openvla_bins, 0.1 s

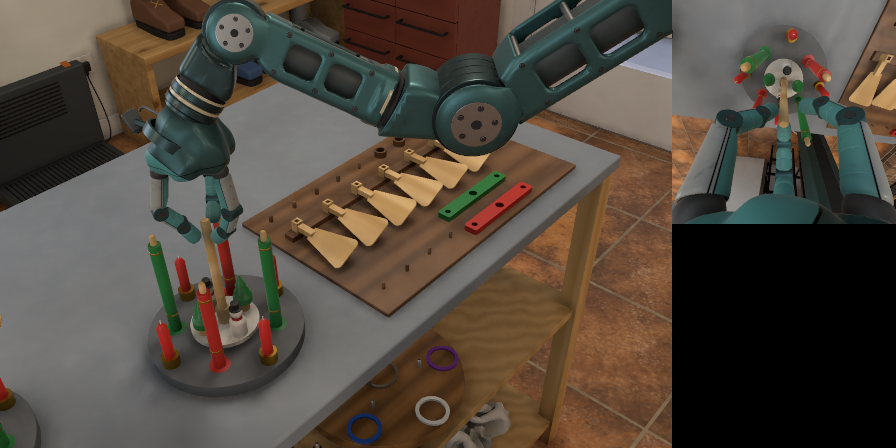R -155 3 845, 5 80 60, 90 -29 31, 25, tips 0 -16 153, 25 15 152, -14 8 153. Base. Camera 690, -5 -80 -60

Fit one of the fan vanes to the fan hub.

128 122 124 128 128 128 42 128 128 128 128 128 128 128 128 128 128 128 128
